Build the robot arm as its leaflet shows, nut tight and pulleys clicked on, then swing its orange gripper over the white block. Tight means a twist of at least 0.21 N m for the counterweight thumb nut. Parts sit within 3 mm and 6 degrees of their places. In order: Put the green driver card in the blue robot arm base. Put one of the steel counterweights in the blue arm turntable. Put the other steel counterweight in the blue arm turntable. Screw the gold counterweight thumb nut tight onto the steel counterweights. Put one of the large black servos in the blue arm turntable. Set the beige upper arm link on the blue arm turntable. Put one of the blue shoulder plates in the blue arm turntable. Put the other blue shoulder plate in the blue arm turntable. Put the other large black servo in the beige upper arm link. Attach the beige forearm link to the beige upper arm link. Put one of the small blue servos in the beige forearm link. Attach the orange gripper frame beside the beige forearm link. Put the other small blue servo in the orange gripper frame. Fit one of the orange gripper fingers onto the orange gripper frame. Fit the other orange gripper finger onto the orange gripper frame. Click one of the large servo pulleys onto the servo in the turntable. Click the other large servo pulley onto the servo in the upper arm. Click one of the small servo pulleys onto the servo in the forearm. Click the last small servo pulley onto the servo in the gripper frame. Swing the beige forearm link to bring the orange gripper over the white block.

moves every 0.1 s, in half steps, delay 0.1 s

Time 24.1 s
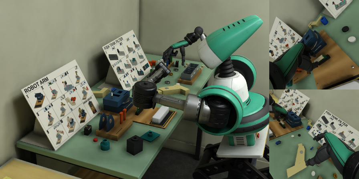C524 R560681758484596478401484502085t515496624i523594626m506598625r490540566l479539560e638697734 L508705680488598485591505459010t515470624i515435625m507457573r490460563l478460558e513657594

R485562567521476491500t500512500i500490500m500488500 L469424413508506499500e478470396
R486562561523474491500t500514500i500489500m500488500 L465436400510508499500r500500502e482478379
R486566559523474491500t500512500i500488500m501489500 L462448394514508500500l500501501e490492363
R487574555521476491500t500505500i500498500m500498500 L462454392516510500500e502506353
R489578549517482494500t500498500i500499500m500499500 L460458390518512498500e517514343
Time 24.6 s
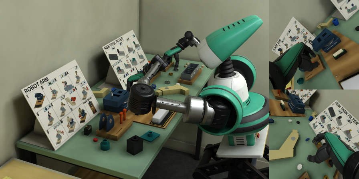C524 R556698775495599491402493479049t515516624i524580626m506579625r490540566l479539560e635691737 L502688659487599494588509454009t515470624i515436625m506457574r491460566l479460559e509651568

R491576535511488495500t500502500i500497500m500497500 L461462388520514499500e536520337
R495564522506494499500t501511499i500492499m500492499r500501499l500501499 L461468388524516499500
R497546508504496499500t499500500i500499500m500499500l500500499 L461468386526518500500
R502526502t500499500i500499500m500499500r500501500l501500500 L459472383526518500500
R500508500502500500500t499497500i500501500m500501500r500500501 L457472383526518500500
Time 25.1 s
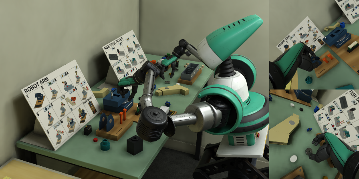C524 R554715783499600500405499469036t516522624i524573625m506573625r490541565l478539559e631692737 L492679632487598515582519446009t515470624i515436625m506457574r491460566l479461560e521657528

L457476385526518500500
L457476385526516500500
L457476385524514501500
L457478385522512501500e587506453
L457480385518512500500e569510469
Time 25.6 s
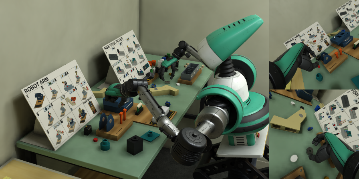C524 R554716783499600500405499469040t515519624i523574625m506574625r490541566l479539560e631692736 L483672604490592538573533440009t515470624i515436625m506457574r491460566l479461560e549660503

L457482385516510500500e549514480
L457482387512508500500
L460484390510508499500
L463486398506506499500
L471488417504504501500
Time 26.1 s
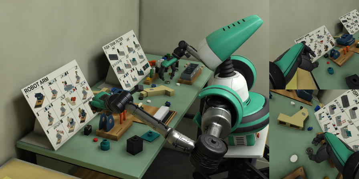C524 R554716783499600500405499469040t515519624i523574625m506574625r490541566l479539560e631693737 L473667575493586550568541439009t515470624i515436625m506457574r491460566l479461560e561662498

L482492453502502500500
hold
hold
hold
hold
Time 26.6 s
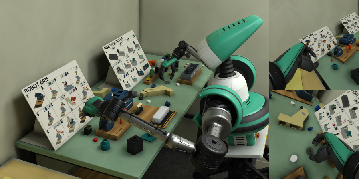C524 R554716783499600500405499469040t515519624i523574625m506574625r490541566l479539560e631693737 L469666564493585552567543439009t515470624i515436625m506457574r491460566l479461560e561663498

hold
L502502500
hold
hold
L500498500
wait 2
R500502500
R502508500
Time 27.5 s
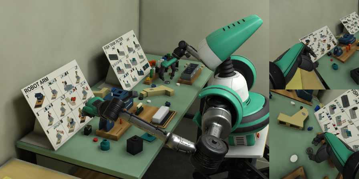C524 R554716783499600500405499469040t515519624i523574625m506574625r490541566l479539560e631693737 L469666564493585552567543439009t515470624i515436625m506457574r491460566l479461560e561663498

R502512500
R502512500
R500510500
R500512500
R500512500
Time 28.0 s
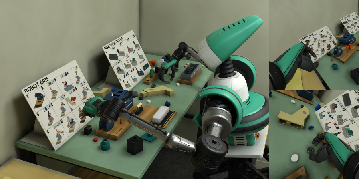C524 R554719783499600500405499469040t515519624i523574625m506574625r490541566l479539560e631694736 L469666564493585552567543439009t515470624i515436625m506457574r491460566l479461560e561663498

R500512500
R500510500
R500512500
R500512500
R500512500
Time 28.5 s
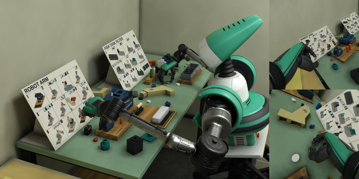C524 R554722783499600500405499469040t515519624i523574625m506574625r490541566l479539560e632695736 L469666564493585552567543439009t515470624i515436625m506457574r491460566l479461560e561663498

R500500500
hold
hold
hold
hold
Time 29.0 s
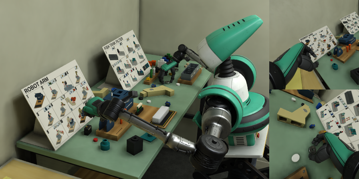C524 R554722783499600500405500469040t515519624i523574625m506574625r490541566l479539560e631695736 L469666564494585552567543439009t515470624i515436625m506457574r491460566l479461560e561663498

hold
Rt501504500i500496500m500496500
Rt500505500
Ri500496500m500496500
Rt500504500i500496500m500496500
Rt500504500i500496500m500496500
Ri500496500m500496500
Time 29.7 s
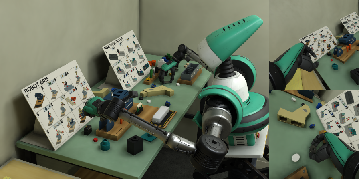C524 R554722783499600500405499469032t515522624i523570625m506569625r490541566l479539560e632695736 L469666564493585552567543439009t515470624i515436625m506457574r491460566l479461560e561663498

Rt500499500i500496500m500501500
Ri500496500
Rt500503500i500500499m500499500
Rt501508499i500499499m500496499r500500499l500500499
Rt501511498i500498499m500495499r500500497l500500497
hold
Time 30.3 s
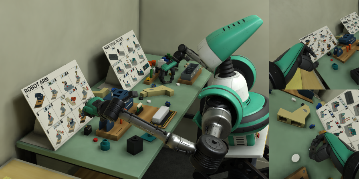C524 R554722783499600500405499469029t515523625i524566625m506568625r490541566l479539560e631695736 L469666564493585552567543439009t515470624i515436625m506457574r491460566l479461560e561663498

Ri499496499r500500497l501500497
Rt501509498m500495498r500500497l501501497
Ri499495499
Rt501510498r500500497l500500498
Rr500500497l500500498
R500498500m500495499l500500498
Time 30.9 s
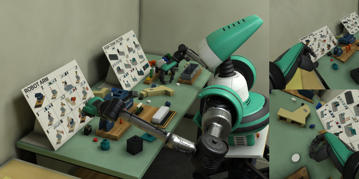C524 R554722783499600500405499469027t515525624i524566625m506567625r490540561l479540554e632695736 L469666564493585552567543439009t515470624i515436625m506457574r491460566l479461560e561663498

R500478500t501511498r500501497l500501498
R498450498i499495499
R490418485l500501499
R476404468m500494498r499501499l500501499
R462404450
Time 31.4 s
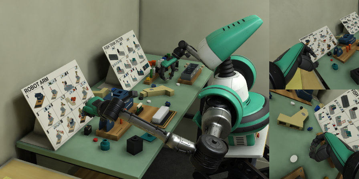C524 R554713782499600500405499469027t515525624i523566625m506567625r491541557l479541552e631692737 L469666564493585552567543439009t515470624i515436625m506457574r491460566l479461560e561663498

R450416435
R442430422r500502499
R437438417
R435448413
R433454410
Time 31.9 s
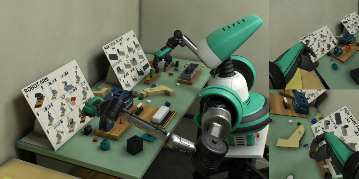C524 R541693766499600501405499469027t515525624i523566625m506567625r490543556l478541551e623689738 L469666564493585552567543439009t515470624i515436625m506457574r491460566l479461560e561663498

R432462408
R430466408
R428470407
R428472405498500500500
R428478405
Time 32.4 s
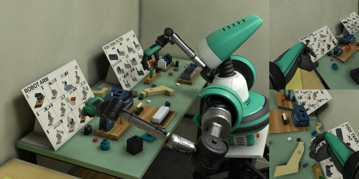C524 R524684743499600500405499469027t515525624i523566625m506567625r490543556l478541551e609688736 L469666564493585552567543439009t515470624i515436625m506457574r491460566l479461560e561663498

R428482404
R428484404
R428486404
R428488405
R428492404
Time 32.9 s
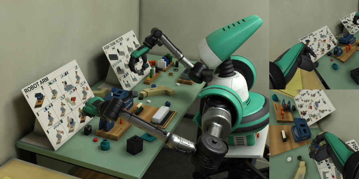C524 R506679718500600500405500469027t515525624i523566625m506567625r490543556l478541551e591686730 L469666564493585552567543439009t515470624i515436625m506457574r491460566l479461560e561663498

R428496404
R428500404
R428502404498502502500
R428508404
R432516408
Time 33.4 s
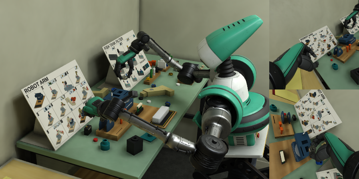C524 R488678694500600499405500469027t515525624i523566625m506567625r490543556l478541551e574683718 L469666564493585552567543439009t515470624i515436625m506457574r491460566l479461560e561663498

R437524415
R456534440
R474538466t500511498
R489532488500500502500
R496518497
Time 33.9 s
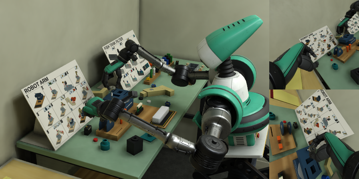C524 R475685676500600499405500470027t515525624i523566625m506567625r490543556l478541551e565682707 L469666564494585552567543439009t515470624i515436625m506457574r491460566l479461560e561663498

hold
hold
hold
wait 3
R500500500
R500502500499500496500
